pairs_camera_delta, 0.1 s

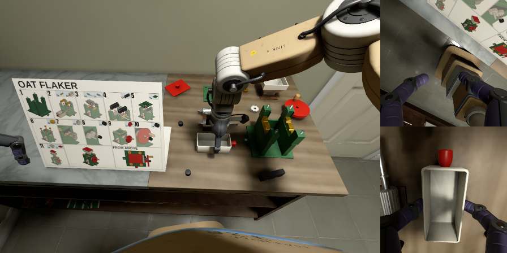R 89 51 625, 0 60 80, -3 80 -60, 53, tips 0 -35 146, 0 34 146. L -363 81 338, 0 60 80, 82 -46 34, 45, tips 0 31 146, 0 -31 146. Base. Camera 576, 0 -60 -80

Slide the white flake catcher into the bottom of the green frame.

R: position x=+0 y=-4 z=-4 grip=-15 thumb thumb_x=+0 thumb_y=+17 thumb_z=-4 index index_x=+0 index_y=-23 index_z=-5 | L: position x=+0 y=+0 z=+0 grip=+1 thumb thumb_x=+0 thumb_y=+1 thumb_z=+0 index index_x=+0 index_y=+0 index_z=+0 | base forward=+0 left=+0 turn_left=+0.0
